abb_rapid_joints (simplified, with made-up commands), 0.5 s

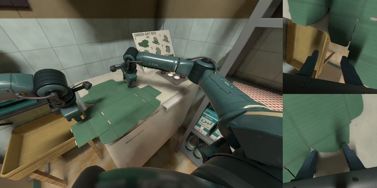R joints 90 36 -84 84 -109 76 -47, 619 -174 28, 45 5 -89, 89 11 45, 55. L joints 114 29 -111 112 -97 77 10, 469 109 23, 36 11 -92, -88 -27 -38, 50. Torso joints 261. Base. Camera 106 -36 350, 70 -33 -63, -43 -90 0
T_ROB_R: MoveAbsJ [89.7,35.9,-84.4,84.2,-108.9,75.7,-47.2], v10, fine, tool0;
T_ROB_R: g_MoveTo 55.4;
T_ROB_L: MoveAbsJ [113.8,29.1,-111.4,112.1,-96.7,76.9,9.6], v10, fine, tool0;
T_ROB_L: g_MoveTo 49.8;
Set_torso [260.5];
Set_base [0.0,0.0,0.0];

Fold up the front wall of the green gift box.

T_ROB_R: MoveAbsJ [92.0,33.1,-83.7,85.4,-95.7,91.1,-48.3], v150, fine, tool0;
T_ROB_R: g_MoveTo 80.7;
T_ROB_L: MoveAbsJ [119.3,17.1,-105.2,116.6,-89.6,82.3,24.3], v300, fine, tool0;
Set_base [0.1,-0.2,0.0];
